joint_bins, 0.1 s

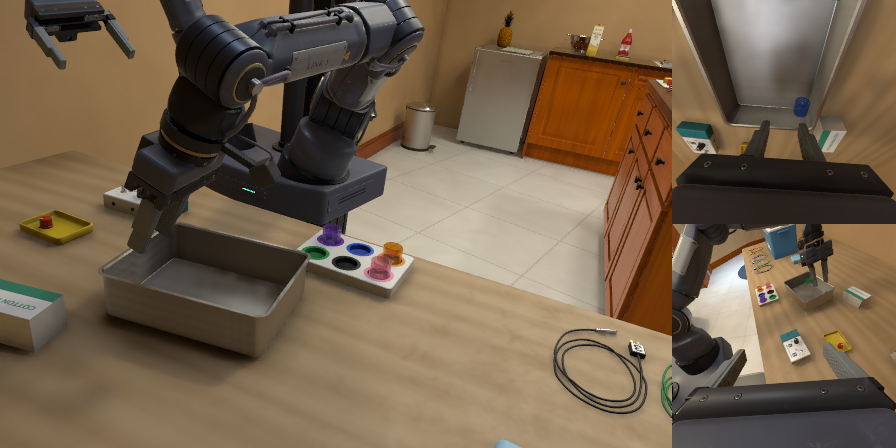R joints -14 17 -11 97 42 70 85, 445 -48 1051, -1 83 -56, 99 -7 -11, 110. L joints 30 47 34 53 -23 78 -76, 618 322 915, 13 -36 -92, 95 32 1, 40. Torso joints 429. Camera 955 786 1202, -77 -48 -42, -57 81 11

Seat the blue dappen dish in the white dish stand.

128 128 128 128 128 128 128 255 128 130 128 126 129 129 128 93 128
